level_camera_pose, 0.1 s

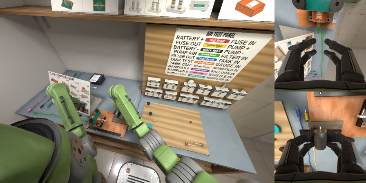R -108 641 346, 1 100 -1, -97 1 23, 29, tips 19 -22 147, 18 24 146, -18 23 146, -18 -23 146. L -410 600 343, -7 99 10, -19 8 -98, 22, tips 19 19 147, 18 -19 147, -18 -19 147, -18 19 146. Base. Camera 747, 0 74 67, 100 0 0
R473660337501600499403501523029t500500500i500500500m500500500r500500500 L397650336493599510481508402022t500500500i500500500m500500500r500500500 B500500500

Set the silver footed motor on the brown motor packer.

R466664335500600500403500523015t500517494i500477492m500475490r500524491 Lm500501500
